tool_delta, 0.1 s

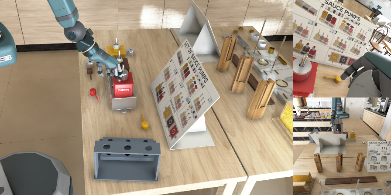R -97 719 982, 5 98 17, 95 0 -31, 40, tips 15 9 124, 15 84 125, 6 44 74. Base. Camera 1723, 4 64 77, 100 -7 0

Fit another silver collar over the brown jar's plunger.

R500500500500500499501t500500500i500500500m500500500 B459498562
